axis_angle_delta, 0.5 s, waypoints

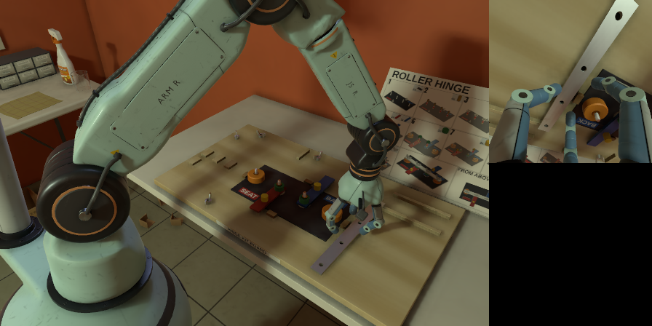R 416 -248 58, 3 2 -100, 8 100 2, 60, tips 0 -25 146, 39 22 146, -39 23 147. Base. Camera -188 -453 650, 62 54 -57, 64 -77 -4

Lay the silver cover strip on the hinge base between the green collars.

position: 0.2 0.0 -2.4; rotation: 0.79 -0.61 0.00 0.5; gripper: 6.0; index: 0.0 0.0 0.0; middle: 0.0 0.0 0.0
